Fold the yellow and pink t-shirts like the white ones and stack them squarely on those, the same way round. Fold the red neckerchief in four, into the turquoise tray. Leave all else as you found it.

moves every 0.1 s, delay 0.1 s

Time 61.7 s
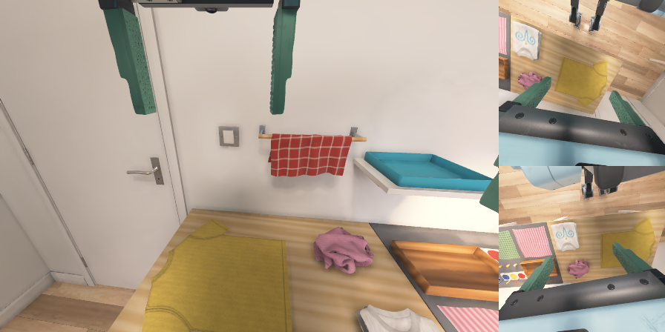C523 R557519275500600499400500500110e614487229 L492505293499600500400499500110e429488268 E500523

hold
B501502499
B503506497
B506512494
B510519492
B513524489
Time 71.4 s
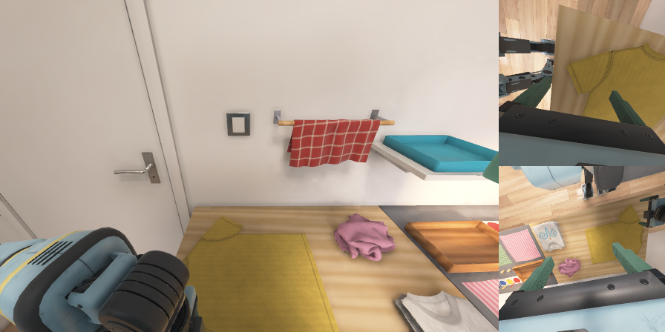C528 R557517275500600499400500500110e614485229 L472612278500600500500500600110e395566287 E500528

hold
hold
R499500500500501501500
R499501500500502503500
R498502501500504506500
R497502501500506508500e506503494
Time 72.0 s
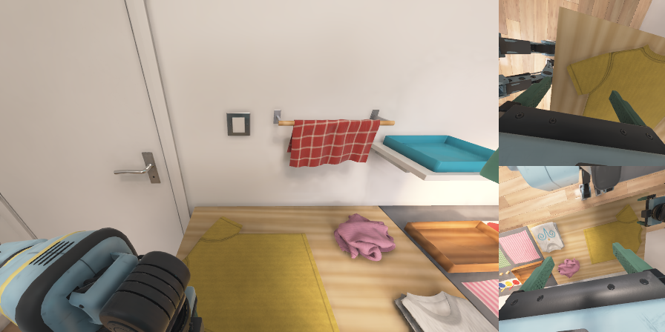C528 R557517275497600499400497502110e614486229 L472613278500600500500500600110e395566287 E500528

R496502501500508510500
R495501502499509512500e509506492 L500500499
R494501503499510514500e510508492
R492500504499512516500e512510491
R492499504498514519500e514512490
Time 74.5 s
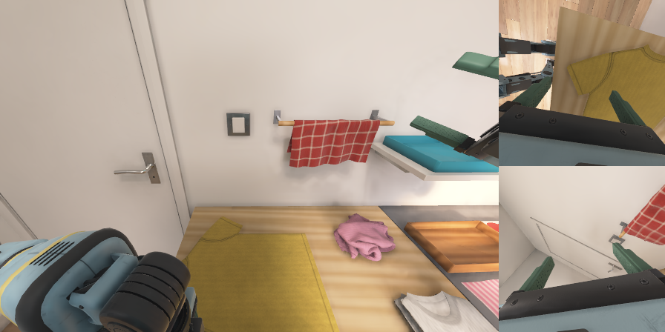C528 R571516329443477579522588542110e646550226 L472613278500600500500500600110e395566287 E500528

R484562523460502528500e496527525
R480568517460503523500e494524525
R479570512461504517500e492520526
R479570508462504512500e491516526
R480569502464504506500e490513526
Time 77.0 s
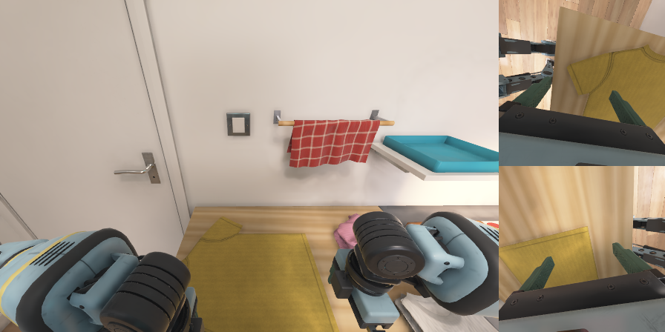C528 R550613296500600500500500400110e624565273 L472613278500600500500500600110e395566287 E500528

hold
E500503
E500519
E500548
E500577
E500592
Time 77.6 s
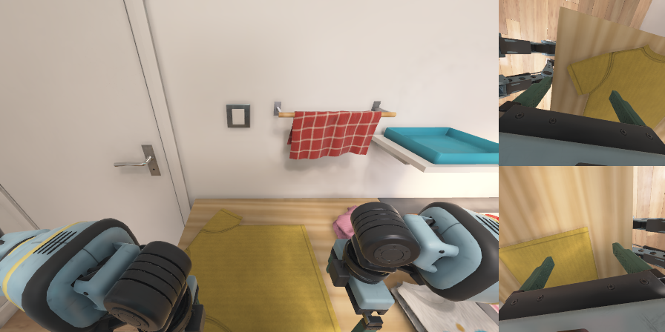C535 R550610297500600500500500400110e623562274 L472610279500600500500500600110e395563288 E500535

E500585
E500558
hold
hold
hold
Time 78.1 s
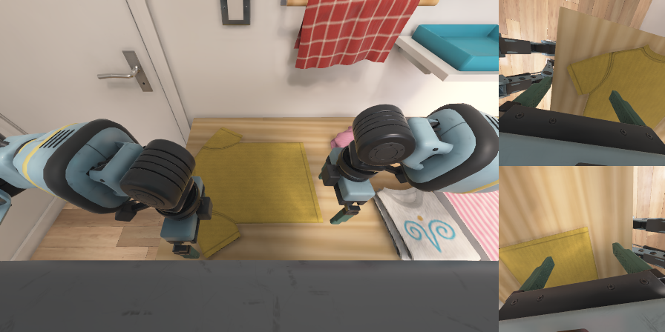C555 R550604300500600500499500400110e623556277 L472604283500600500500500600110e395556293 E500555

hold
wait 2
R500502500500500500496 L500502500500500500496
R501506500500500500485 L500506499500500500485
R501511500 L500511498
R501516500500500500486 L501516497500500500485
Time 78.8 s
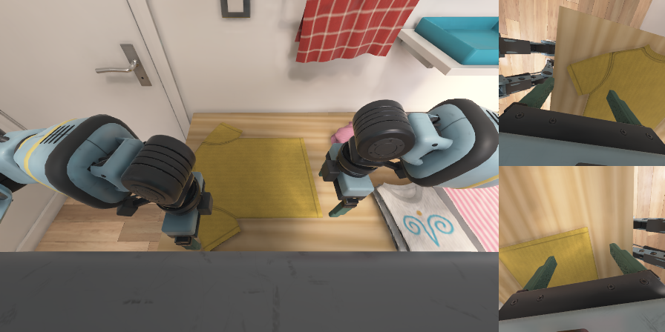C555 R551605301500600500499500400095e624557277 L472605283500600500500500600095e395558292 E500555

R501520501 L501520496
R501523501500500500484 L501523495500500500485
R501524501 L502524495
R501524500500500500484 L502524496500500500485
R501523501 L501524496
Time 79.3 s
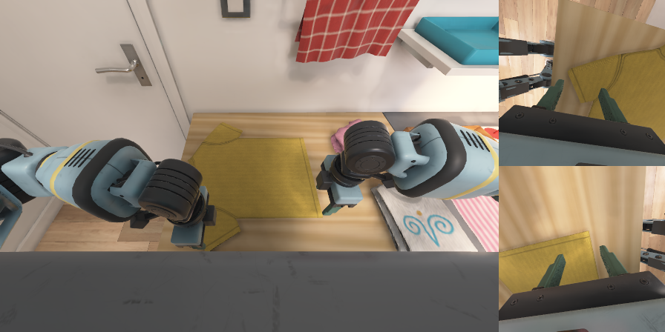C555 R551617301500600500499500400059e624562275 L473617281500600500500500600059e396566291 E500555

R502523501500500500488 L501523495500500500488
R501522500 L501521495
R501518500500500500497 L501518496500500500496
R501513500 L501513498
R500508500 L501508499
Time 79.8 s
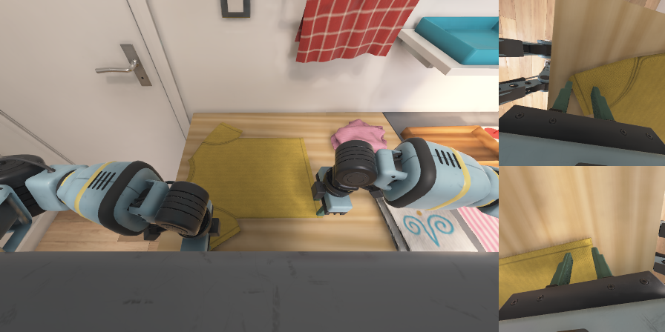C555 R552628301500600500499500400036e623567273 L473628278500600500500500600036e396572288 E500555

hold
hold
hold
R500501501 L500501500
R500503501 L500503500
R500506500 L500506499
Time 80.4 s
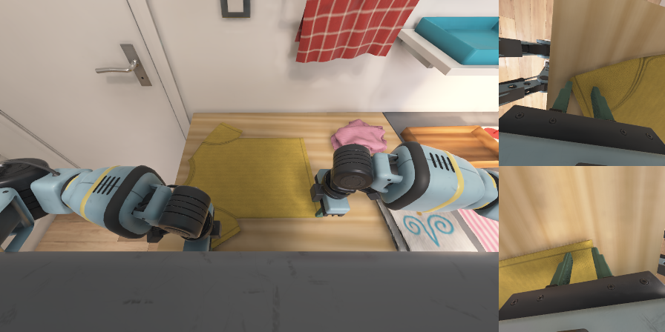C555 R552630301500600500499500400036e623567273 L473630278500600500500500600036e396573288 E500555

R500509500 L500508499
R500510500e500501500 L500509499
R500509500 L500509500
R500507500 L500507500
R500505500 L500507500
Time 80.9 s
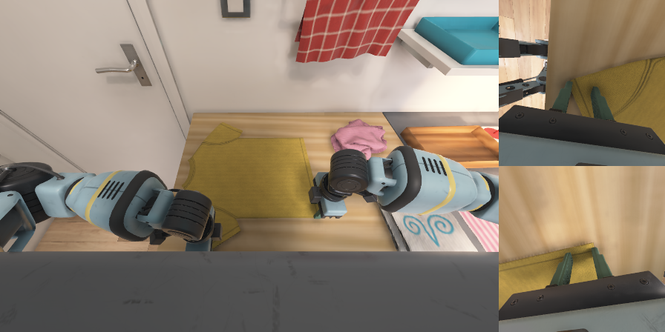C555 R552634301500600500499500400036e623568274 L473633278500600500500500600036e396574287 E500555

R500505500
hold
L500508500
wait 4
R500504501500500500495 L500505501500500500495
R500502501500500500490 L500503501500500500490
R500502502 L500502502
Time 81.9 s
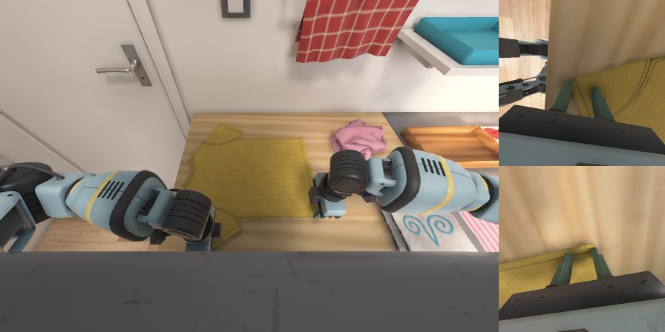C555 R552634302501600501499501400027e623568274 L473633278500600500500500600028e396574288 E500555

R500502502499500501496 L499503503500500500496
R500502502
R500502502500500500495 L499502503500500500495
hold
R500502502500500500495 L500503503500500501496
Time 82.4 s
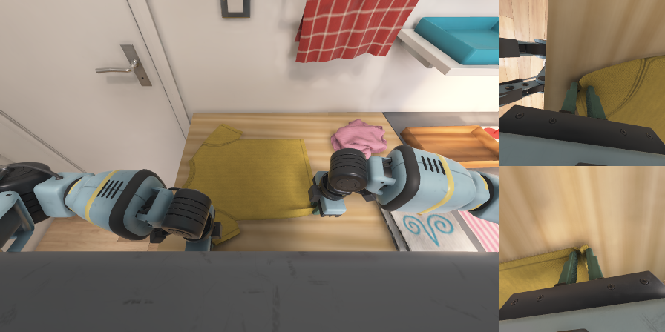C555 R552634302500600500500500400018e623568274 L473633279500600500501500600018e396574287 E500555

L500503503
R501502502499500500497 L500503503500500500496
R500502503
R500502503500500500497 L499503503500500500497
hold
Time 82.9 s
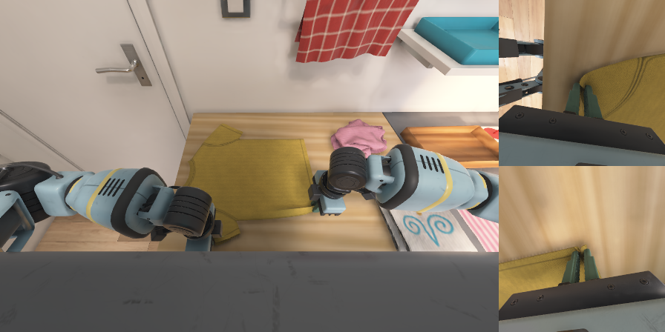C555 R552634303500600500500500400005e622568274 L473633280500600500501500600005e396574288 E500555

R501503502 L499503503
R501503503 L499503503
L500503504
hold
hold
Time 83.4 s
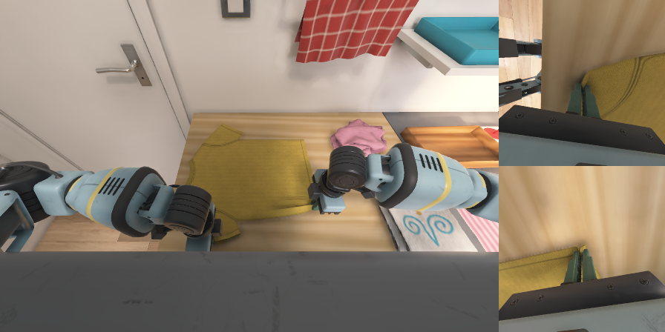C555 R552634304500600500500500400005e622568274 L473633281500600500501500600005e396573288 E500555

hold
R500501502499500500500 L499499502
R500500502498500500500 L499495503499499500500
R500497502496500500495 L500487504498499500500
R500493501494500500500 L500480504496500500500e500486506
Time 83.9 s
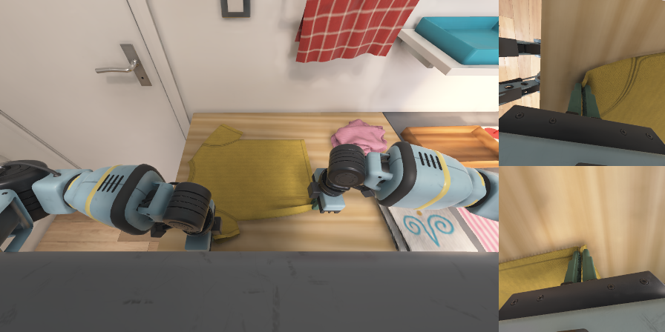C555 R552633304500600498500498400004e622568274 L473631281500600499500501600005e396573287 E500555

R501491502493500500500 L500476507495500500500
R501491502492500500500 L500474510495500500500
R500491503491500500500 L500475513495500500500
R500492504491500499500 L500477515495500500500
R500493505491500499500 L500479519495500500500
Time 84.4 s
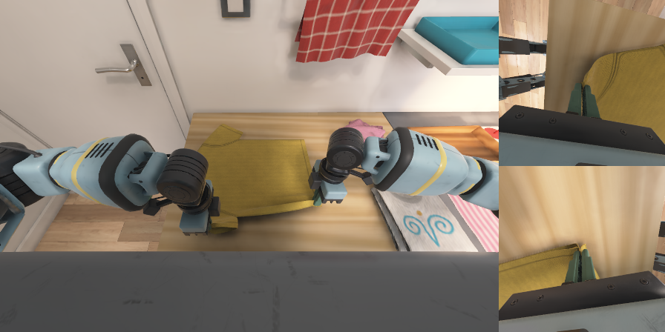C555 R552628306500598482500482402003e619566278 L473617287500599489500511599005e395564291 E500555

R500493506492500500500 L500480523495500500500
R500494507492500500500 L500484525495500500500
R500496507492500500500 L500487526496500500500
R499497507492500500500 L500489526496500500500
R500496508492500500500 L500490528496500500500
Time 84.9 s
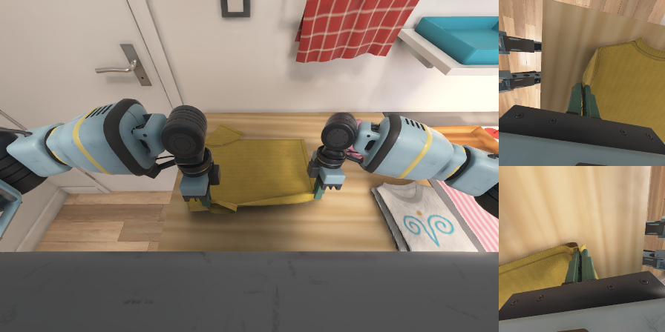C555 R552625309500595467499467405003e614566283 L473608301500598481500519598005e398558294 E500555

R500497508492500500500 L500493529495500500500
R500498508493500500500 L499496529495500500500
R500499508493500500500 L500498529496500500500e512494507
R500500508492500500500 L500500529496500500500
R500501508492500500500 L500503530496500500500
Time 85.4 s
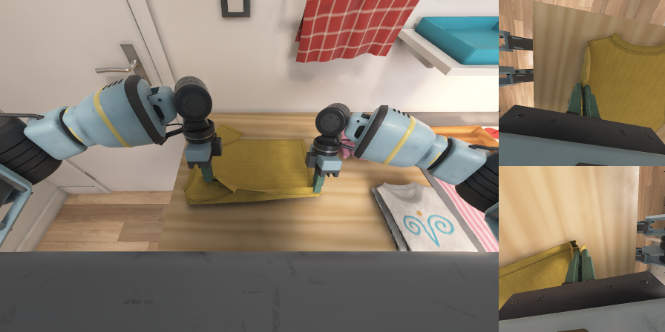C555 R552624314500589454499454411003e608566287 L473606316500596472500528596005e404556297 E500555

R500502508492500500500e487499509 L499506530496500500500
R500502507492500500500e486497510 L499508528496500500500
R500502507492499500500e485496510 L500509527496500500500
R500502507491499500500e483496511 L500512527495500500500
R500504507490500500500e480496512 L500515526494500501500
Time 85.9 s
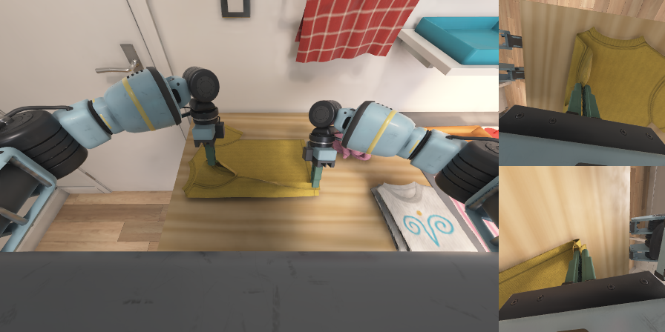C555 R552625318500581441500441419003e600565293 L473610332500593463501537593005e415557301 E500555

R500505507491500500500e480497510 L500519523495500501500
R500505506494500500500e483499508 L500521520497500500500
R499507505497500500500e488501505 L499524516
R500507503 L499524513
R500507503 L500524510
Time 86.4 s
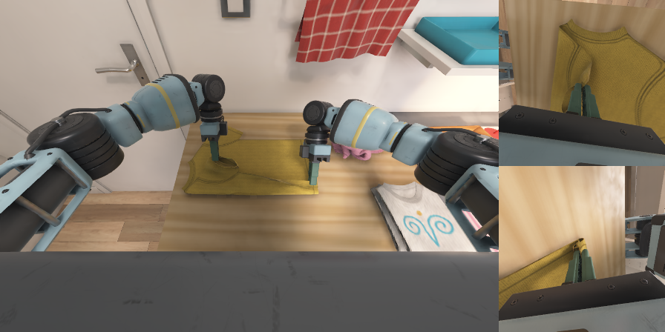C555 R552628321500574433500433426003e593564296 L473621342500591458501542591005e429561303 E500555

R500506502 L500522507
R500505501 L500517504
R500503500 L500510503500500500500
L500505501
R500501500
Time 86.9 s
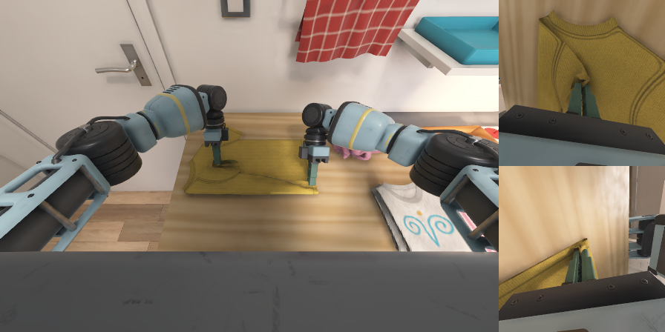C555 R552630321500575433500433425003e592565296 L473629344500591458500542591005e434564302 E500555

hold
hold
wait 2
L500500500500500500497
hold
R500500500500500500510 L500500500500500500507
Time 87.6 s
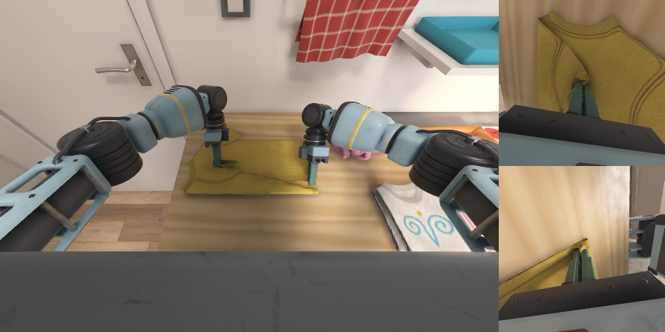C555 R552630322500575433500433425003e591566296 L473629344500591458500542591003e434564302 E500555

R500499500500500500507 L500500501
R500498501500500500510 L500499501500500500514
R500497502 L500498502
R500496504500500500512 L500497504500500500519
R500495509503500500500 L500496509502500500500
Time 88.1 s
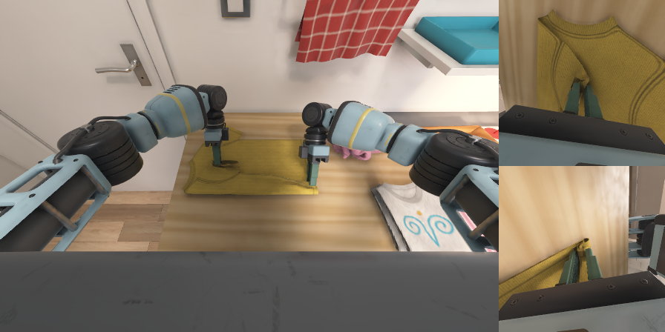C555 R552629322500575433500433425022e591565297 L473628345500591458500542591022e435563303 E500555

R500494515506500500504 L500495514504500500503
R500492522511500500500 L500493518506500500500
R500491525515500500500 L500491521509500500503
R500491521516500500500 L500491519510500500500
R500491515515500500505 L500491515509500500503
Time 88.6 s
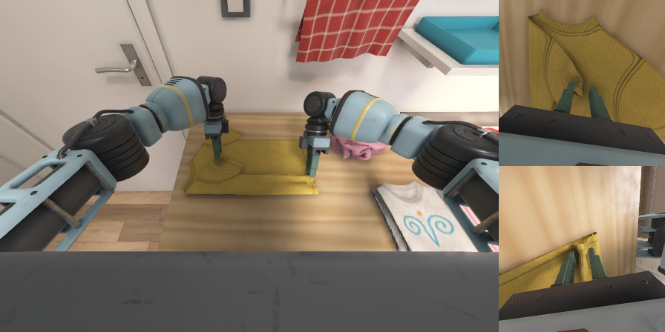C555 R552625332500585448500448415026e593560297 L474625354500595468501532595028e438560303 E500555

R500491511515500500500 L500491512508500500500
R500490511514500500500 L500491510508500500500
R500490509514501500500e516488495 L500491509509500501500e485491501
R500490508515501500504e517487494 L499491509509500500504
R500489507515500500500 L500490507509500500500
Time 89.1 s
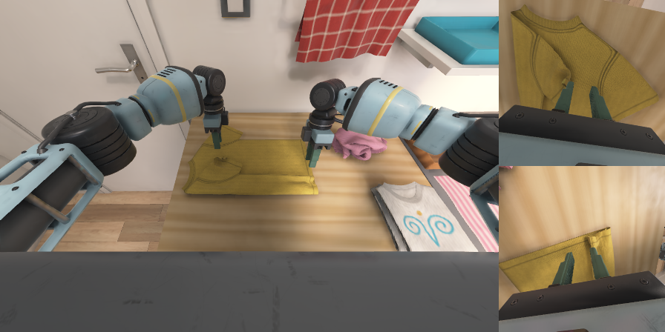C555 R552620338500596473499473404035e602554294 L474620360500599484501516599035e431556304 E500555

R500489505514500500500 L500491506509500500500
R500490504513500500500 L500491504508500500500
R500491503511500500500 L500492503507500500500
R500494501508500500500 L500494501505500500500
R501496500505500500500 L500496500503500500500
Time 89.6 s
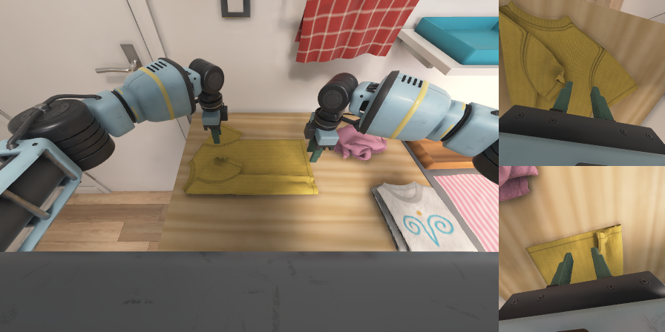C555 R552615341500600497500497400035e609551291 L474615362500600498501502600035e424553304 E500555

hold
hold
R500500500500500500500
hold
hold
B501500500
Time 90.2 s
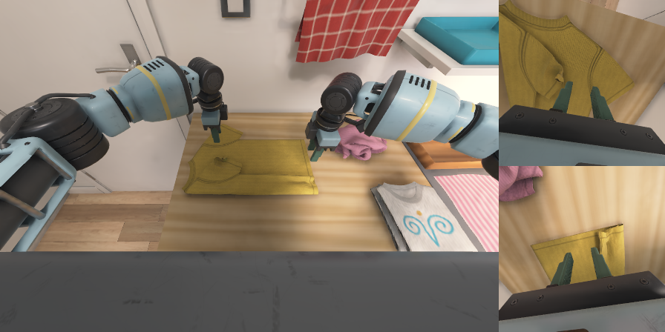C555 R552615340500600500500500400035e610551290 L474615362500600500500500600035e423553304 E500555

B503500500
B504500500
B506500500
B507500500
B509500500
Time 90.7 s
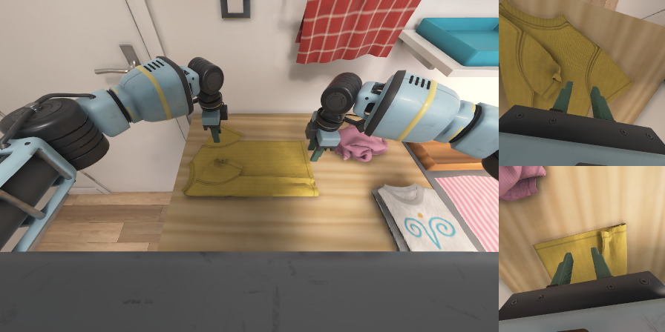C555 R552615340500600500500500400035e610551290 L474615362500600500500500600035e423553304 E500555

B510500500
B510500500
B510500500
R500500500 B510500500
B509500500
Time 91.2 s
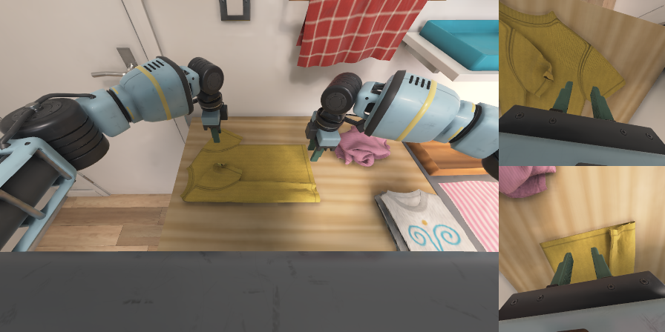C555 R552615340500600500500500400035e610551290 L474615362500600500501500600035e423553304 E500555

B508500500
B507500500
B506500500
B505500500
hold
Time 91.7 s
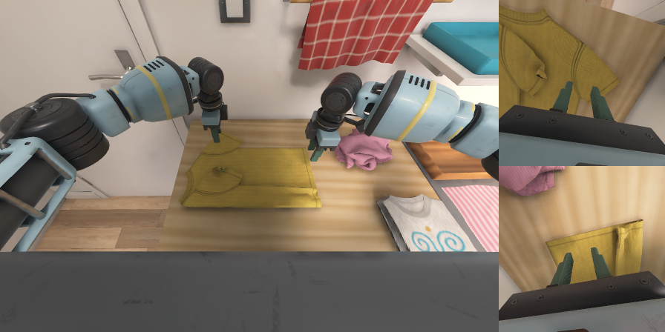C555 R552615340500600500500500400035e610551290 L474615362500600500501500600035e423553303 E500555

hold
hold
hold
hold
hold
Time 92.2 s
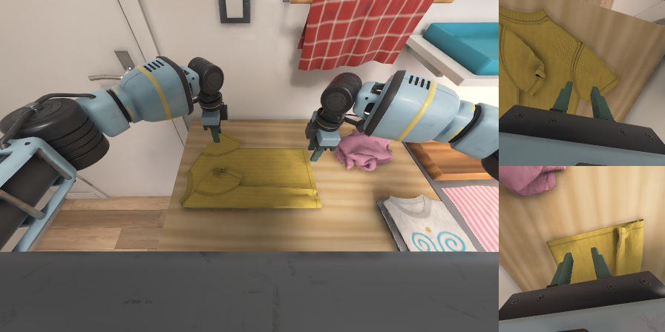C555 R552615340500600500500500400035e610551290 L474615362500600500501500600035e423553304 E500555

hold
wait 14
R500499500 L500499500
Re501502501 Le498502501
R500499500e502505501 L500498500e496504502
R500499500e503508502 Le495506503
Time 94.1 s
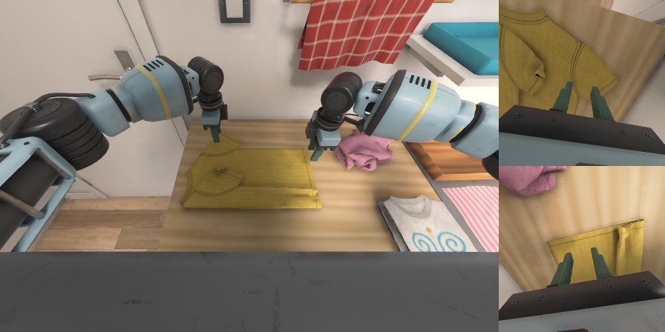C555 R552613340500600500500500400035e610551290 L474614361500600500501500600035e422553303 E500555

Re503508502 Le495506504
Re503510503 Le495510504
R500499500e503512503 Le495510504
Re503512503 Le495511504
Re503512503 Le496511504
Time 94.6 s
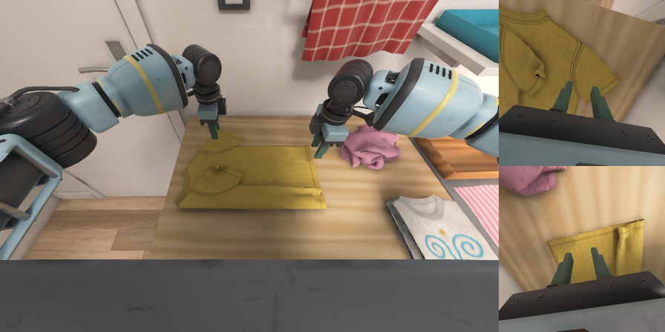C555 R552604336500600500500500400035e612548287 L474604357500600500501500600035e420549302 E500555

Re503513503 Le497511504
Re502513503 Le497511504
R500500500e502513503 L500500500e498512504
R500500499e501513503 Le498512503
Re501512502 Le499511503
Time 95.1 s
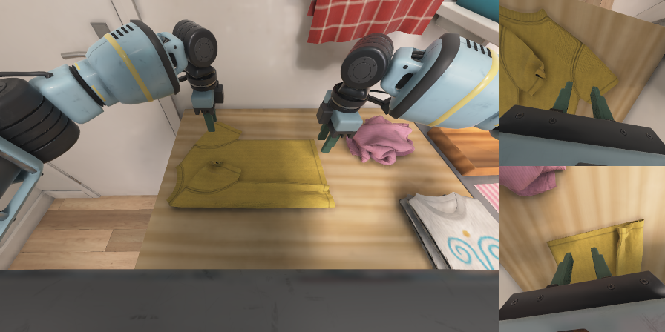C555 R552592332500600500499500400035e613542285 L473592354500600500500500600035e418543300 E500555

R500500500e500511502 Le499509503
Re500509502 L500501500e499508502
R500501500e500508502 Le500507502
Re500506501 L500501500e500506502
hold
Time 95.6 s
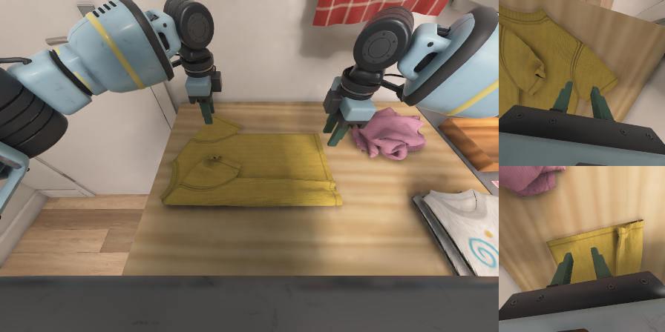C555 R552584330500600500500500400035e613538284 L474584351500600500501500600035e418539299 E500555

R500501500 L500501500
R500501500
hold
hold
hold
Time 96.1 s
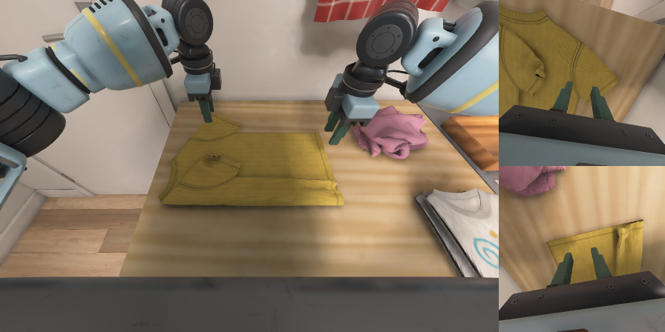C555 R552583330500600500499500400035e613538284 L473583351500600500501500600035e418538298 E500555

R500501502 L500501503
R500502505500500500497 L500501506500500500497
R500503510 L501503510
R500505515500500500496 L501504514500500500496
R500507518 L500506518
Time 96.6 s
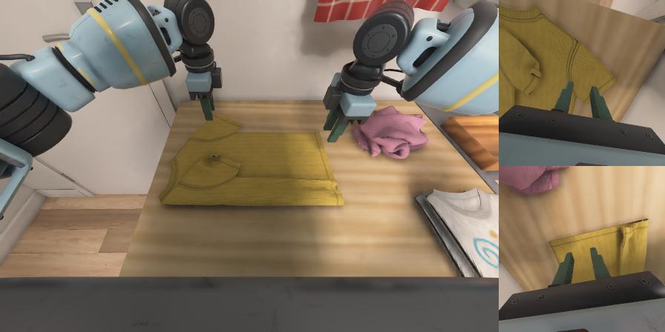C555 R552584334500600500500500400030e611539285 L474584355500600500500500600030e421539299 E500555

R500509518 L500508519
R500510517 L500509518
R500510517 L500510517
R500511515 L501511516
R500513513500500500497 L501512515500500500497
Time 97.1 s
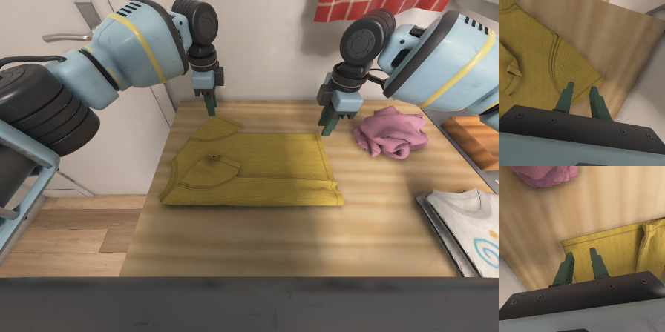C555 R552589343500600500499500400030e606541288 L474589365500600499500501600030e432540300 E500555

R500514512 L501513514
R500515511 L500515513
R500517509 L500517511
R499519507 L500519508
R500517504 L500517505
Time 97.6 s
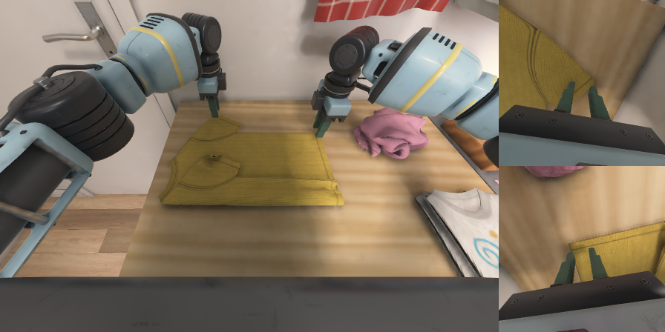C555 R552598348500600499500499400027e602545290 L474597371500600499501501600027e443543300 E500555

R500514502 L500514503
R500511500 L501510500
R500507500 L500506500
R500503500 L500504500
hold
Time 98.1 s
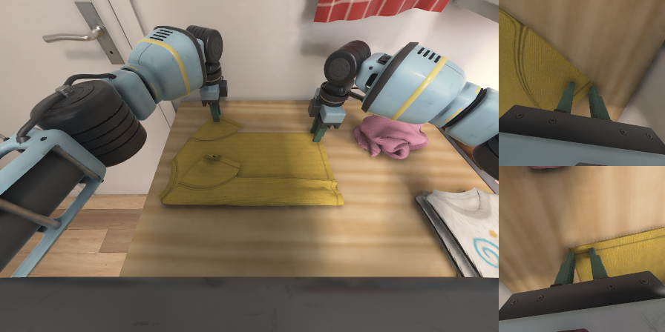C555 R552602349500600500500500400027e602547290 L474601372500600500501500600027e446544300 E500555

hold
R500503499500500500497 L500503499500500500497
R500503498500500500492 L500503498500500500492
L500503498
R500503499500500500497 L500503498500500500497
R500503498
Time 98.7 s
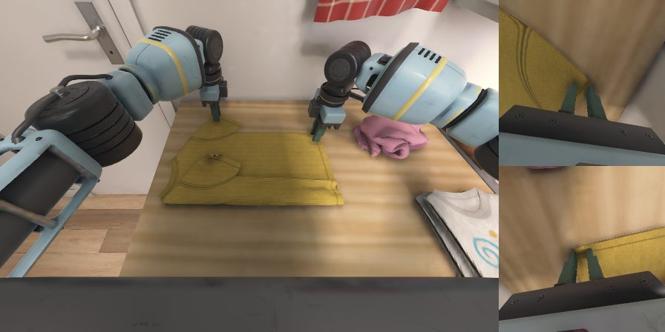C555 R552602348500600500500500400016e602547290 L474601371500600500501500600016e442545300 E500555

R501503498500500500495 L500503498499500500495
R501503497 L500503498
R501503498500500500497 L500503498500500500497
R500503498 L500503498
R500503498499500500497 L500503498499500500497
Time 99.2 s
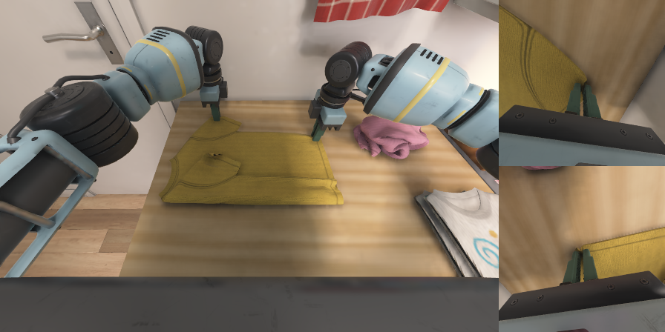C555 R552602347500600500500500400007e603547290 L474601370500600500501500600007e441545301 E500555

R501503498 L500503498
R501503498 L500503498
R501503497 L499503497
hold
R500503498500500500490
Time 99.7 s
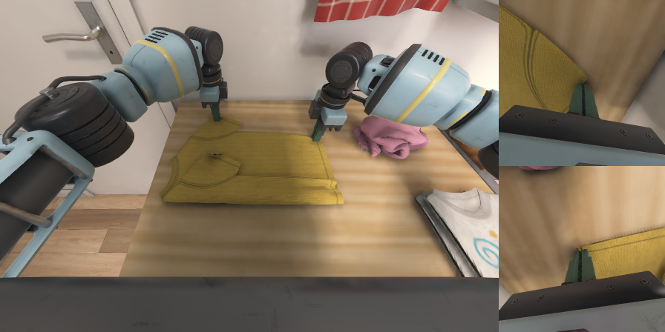C555 R552602346500600500500500400003e604548289 L474601369500600500501500600002e439545301 E500555

L500503499
hold
hold
R501502499500500500500 L500499499500500500500
R501500499501500500500e504495499 L500495498501500500500
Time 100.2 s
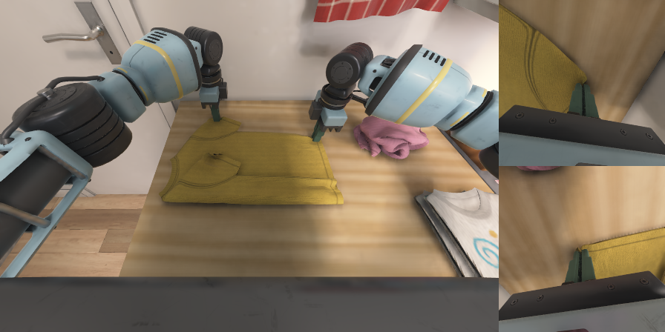C555 R552602346500600501500501400003e604548289 L474601369500600500501500600002e438545300 E500555

R500497499503500500500e506495498 L500487497503499500500e483493501
R500493498505500500500 L499480496503499500500
R500490497507501500500 L500474493504500500500
R501489497508501500500 L500474490504500500500
R500489497508500500500 L500474489505500500500
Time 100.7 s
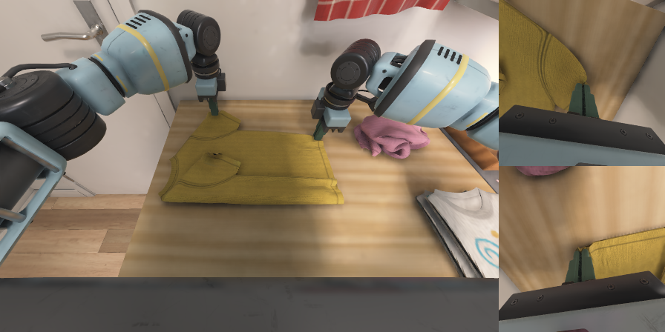C555 R552598345500599511499511401002e609545286 L474589366500600507500493600002e428540300 E500555

R500490496508500500500 L500477487505500500500
R500491495508500500500 L500478483505500500500
R500492493508500500500 L500479479504500500500
R500493492507500500500 L500481476504500500500
R500494492507500500500 L500484475504500500500e479491494
